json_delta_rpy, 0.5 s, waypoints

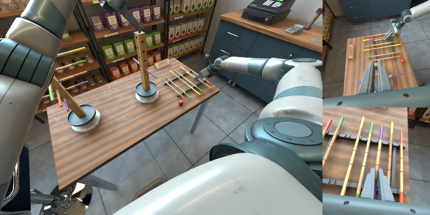R 661 -651 810, 57 7 -82, 13 -99 1, 9. L 718 -256 1211, 6 -63 -77, -100 -10 0, 9. Base. Camera 122 -41 1422, 54 -30 -79, -49 -87 0

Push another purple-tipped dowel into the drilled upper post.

{"right": {"position": {"x": 43.0, "y": 47.6, "z": 101.6}, "rotation": {"roll": -12.2, "pitch": -8.6, "yaw": 30.2}, "grip": 0.00}, "left": {"position": {"x": -0.1, "y": 0.2, "z": -0.1}, "rotation": {"roll": -0.1, "pitch": -0.1, "yaw": 0.0}, "grip": 0.00}}
